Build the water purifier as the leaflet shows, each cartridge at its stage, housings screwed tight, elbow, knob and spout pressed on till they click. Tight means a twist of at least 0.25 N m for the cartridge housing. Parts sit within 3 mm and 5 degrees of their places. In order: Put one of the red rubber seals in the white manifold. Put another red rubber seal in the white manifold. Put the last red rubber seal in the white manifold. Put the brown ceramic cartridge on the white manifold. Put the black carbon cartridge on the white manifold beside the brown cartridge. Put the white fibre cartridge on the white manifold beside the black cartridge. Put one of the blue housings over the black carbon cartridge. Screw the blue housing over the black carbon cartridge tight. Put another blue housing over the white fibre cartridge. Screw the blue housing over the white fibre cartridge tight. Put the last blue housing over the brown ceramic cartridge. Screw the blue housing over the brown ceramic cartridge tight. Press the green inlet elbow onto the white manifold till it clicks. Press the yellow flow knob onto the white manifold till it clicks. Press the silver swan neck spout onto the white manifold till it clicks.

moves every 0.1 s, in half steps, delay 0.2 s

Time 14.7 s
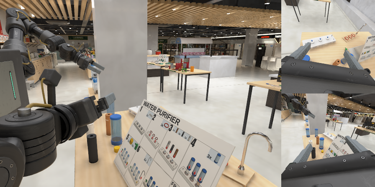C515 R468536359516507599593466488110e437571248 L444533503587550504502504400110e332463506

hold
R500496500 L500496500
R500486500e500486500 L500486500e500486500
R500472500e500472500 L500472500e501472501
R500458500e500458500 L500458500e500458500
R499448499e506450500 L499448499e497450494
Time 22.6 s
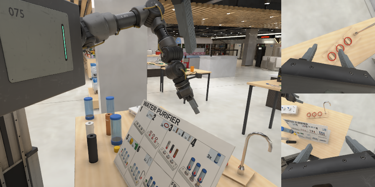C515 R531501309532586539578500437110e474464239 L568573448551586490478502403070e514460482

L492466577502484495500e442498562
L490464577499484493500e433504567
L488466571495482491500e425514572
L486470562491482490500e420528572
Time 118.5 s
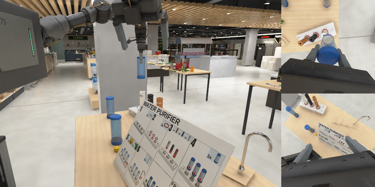C515 R505501380518586548594500465110e474464295 L499527555500600500496500600056e443451526

R489494483 L493486484
hold
hold
hold
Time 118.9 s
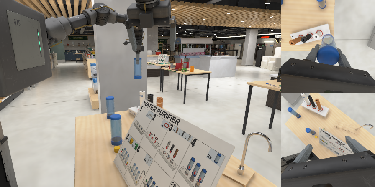C515 R509501389515587548596500471110e483463302 L495528563500600499491501600056e440451530

hold
hold
hold
hold
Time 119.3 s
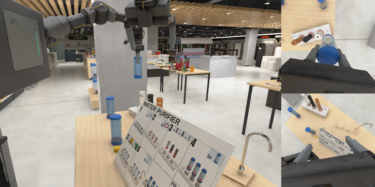C515 R509501388515586548595500470110e482464301 L496528562500600500491500600056e440451529

hold
B499500499
B495500489
B489500472
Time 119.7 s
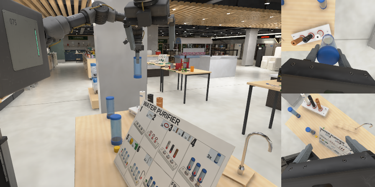C515 R509501387515586548595500470110e482464301 L495527561500600500491500600056e440451529

R496498496 L499496496 B483501457
B481501453
B485501464
B493500483
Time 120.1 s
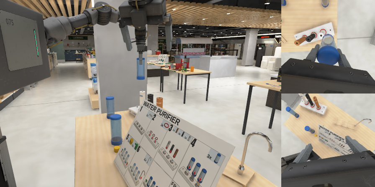C515 R505502380518587547593500464110e471464294 L502529554500600499497501600056e444451524

R504502511 L503506510
hold
hold
hold
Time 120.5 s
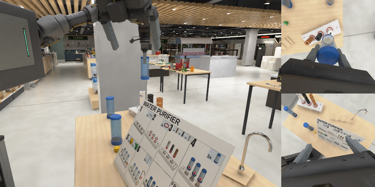C515 R497501367522586546591500458110e460464286 L508527542500600500504500600056e449451518

hold
hold
L498498499
hold
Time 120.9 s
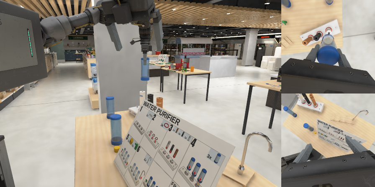C515 R498501370521586546591500458110e461464287 L507528544500600500504500600056e449451519

hold
hold
B503500506
B509500521
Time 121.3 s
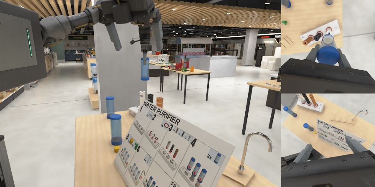C515 R499501370521586546591500458110e461464287 L508528544500600499504501600056e448451519

L500498500 B515501538
R506502508 L504506508 B519501547
B517501541
B510500523
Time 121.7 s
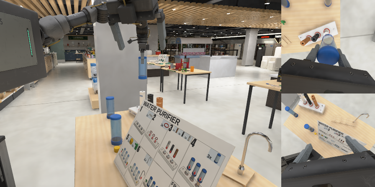C515 R502501375519586547593500463110e470464292 L502527550500600500499500600056e445451523

hold
R489494483 L492484483
hold
hold
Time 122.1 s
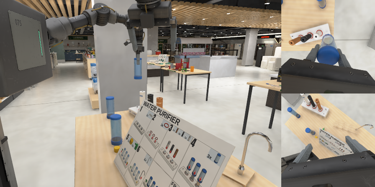C515 R510502390514587547596500471110e483463302 L495530564500600499491501600056e439451530

hold
hold
hold
hold
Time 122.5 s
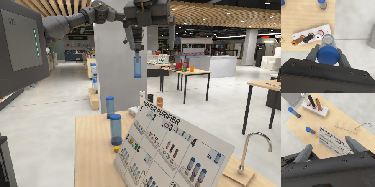C515 R509501387515586548595500470110e482464301 L495527561500600500491500600056e440451530

hold
hold
B499500498
B494500486
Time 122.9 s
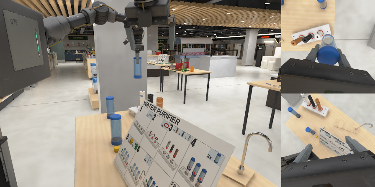C515 R509501387515586548595500470110e482464301 L495527562500600500491500600056e440451530

B487500469
R494498494 L497494494 B482501456
R491496486 B482501455
L496490489 B487500467
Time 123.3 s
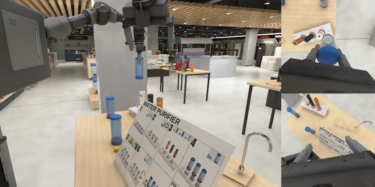C515 R507502384517587547594500467110e476464297 L500529558500600499495501600056e442451527

hold
R507502513 L504510511
L505512516
hold
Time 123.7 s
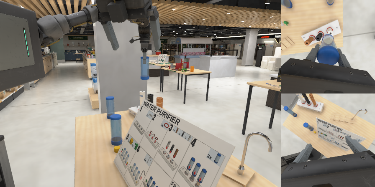C515 R497501366522586546590500457110e460464286 L507526541500600501505499600056e449451518

hold
hold
hold
hold
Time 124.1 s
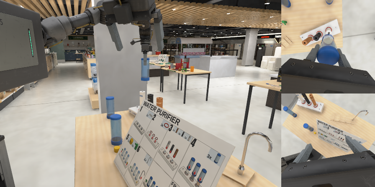C515 R499501370521587545591500458110e461463287 L508528545500600499504501600056e449451519

hold
hold
hold
B503500507
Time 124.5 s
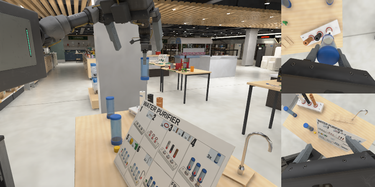C515 R499501369521586546591500458110e460463287 L508528544500600500504500600056e448451519

B510500523
R502500501 B517501540
L505506509 B519501546
B516501540
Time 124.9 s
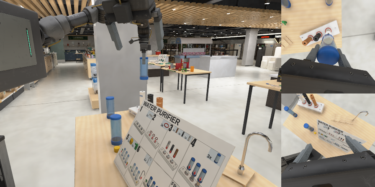C515 R500501371520586547592500460110e465463289 L505527546500600500502500600056e447451521

L499502504 B509500522
hold
R489494483 L492486483
hold
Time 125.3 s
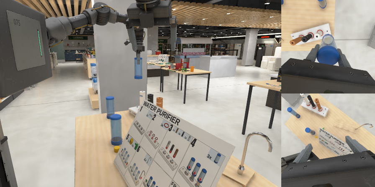C515 R511502390514587548596500470110e483463302 L496529564500600499491501600056e439451530

hold
hold
hold
hold
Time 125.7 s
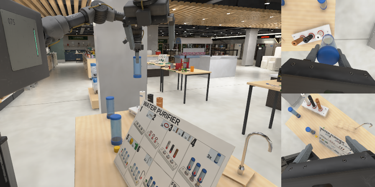C515 R509501386515586548595500470110e482463301 L495527561500600500491500600056e440450530

hold
L497492494
hold
L501502501 B499500497
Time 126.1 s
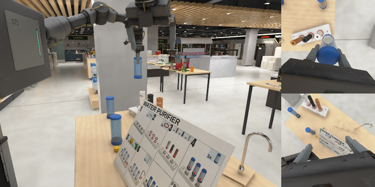C515 R509501388515586548595500470110e482463301 L495528562500600499491501600056e440451530

B493500484
B486500467
R493496493 L496492493 B481501454
L494488486 B482501455
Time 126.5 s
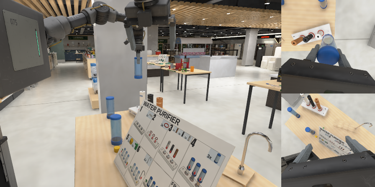C515 R509501386516587548595500469110e480463299 L497529560500600499492501600056e441451529

B488500469
L502500501
R509504515 L506510515
R509504517
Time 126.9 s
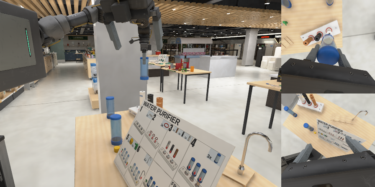C515 R497500367522586546591500458110e460463286 L507526542500600500504500600056e449451519

hold
hold
hold
hold
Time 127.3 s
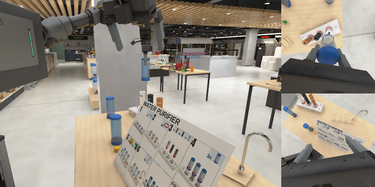C515 R500501370521587545591500458110e461464287 L508529545500600499504501600056e449451519

hold
hold
hold
hold
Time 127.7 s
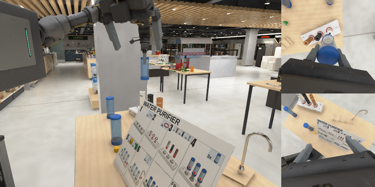C515 R498501368521586546591500458110e460463287 L507527543500600500504500600056e449451519

B504500510
B511500526
L500500503 B518501542
R509504511 B519501547
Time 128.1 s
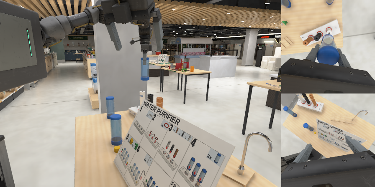C515 R499501370521586546591500459110e462463287 L507528544500600500503500600056e448451519

B515501537
B507500518
R489494489 L494490491
hold
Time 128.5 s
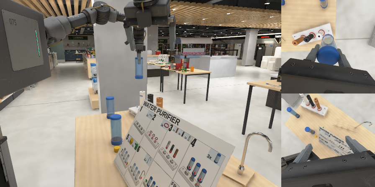C515 R510502388515587548595500470110e481464300 L497529562500600499492501600056e440451529

hold
hold
hold
hold
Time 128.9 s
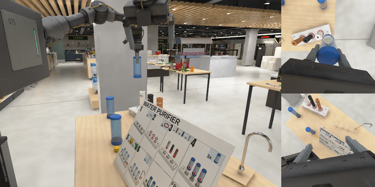C515 R508501386515586548595500470110e482463301 L494526561500600500491500600056e440451529

hold
hold
hold
hold
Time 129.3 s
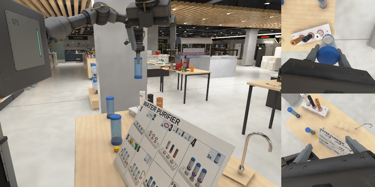C515 R510501388515587548595500470110e482464301 L496528562500600499491501600056e440451529

B498500495
B492500481
B485500464
R493496490 L496492490 B481501454
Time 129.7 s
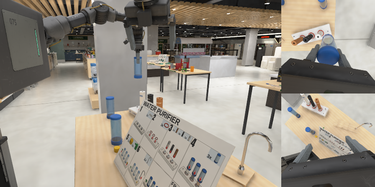C515 R509501386515586548595500470110e481463300 L496528561500600500491500600056e440451529

B483501456
R495498490 B489500473
L502502504
R509504517 L505510516
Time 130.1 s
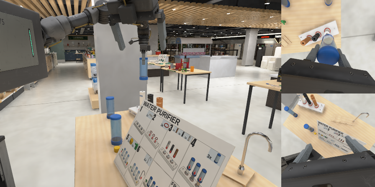C515 R499501370521586546591500459110e463463288 L506527545500600500503500600056e448451519

L505512516
R501500506
hold
hold
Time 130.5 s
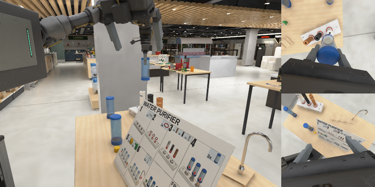C515 R499501370521587545591500458110e460464286 L508529544500600499504501600056e449451519

hold
hold
L502504507
hold
